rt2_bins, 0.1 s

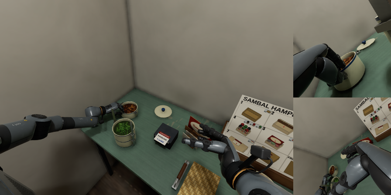R 472 -220 1248, 19 96 -19, 88 -26 -41, 96, tips 17 -13 122, 29 106 123, 6 107 125, -18 107 121. L 714 316 860, 49 -27 -83, -77 32 -56, 0, tips 17 -36 123, 24 -54 125, 6 -52 124, -13 -57 121. Base. Camera 173 -228 1627, 65 39 -65, 50 -87 -3

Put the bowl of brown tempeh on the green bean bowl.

0 128 128 128 128 128 128 0 128 128 128 128 128 128 128 128 128 128 128 128 128 128 132 128 128 128 255 128 128 128 128 128 128 128 128 128 128 128 128 128 128 128
